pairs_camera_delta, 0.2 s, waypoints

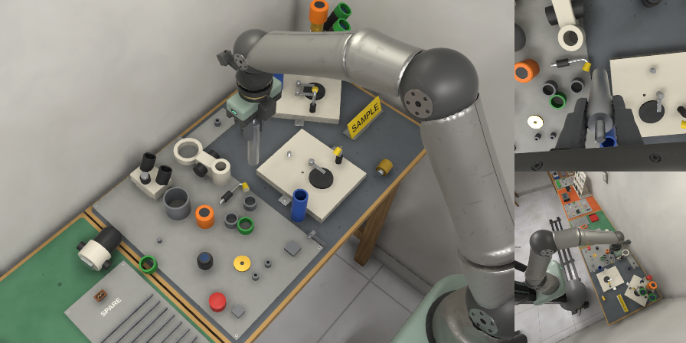R -7 -87 1172, -1 56 83, 69 -60 41, 24. Base. Camera 1118, 1 -56 -83

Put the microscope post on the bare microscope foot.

position x=+47 y=-24 z=+29 rotation rx=+0.0 ry=-1.6 rz=-2.9 grip=-24 | base forward=+0 left=+0 turn_left=+0.0
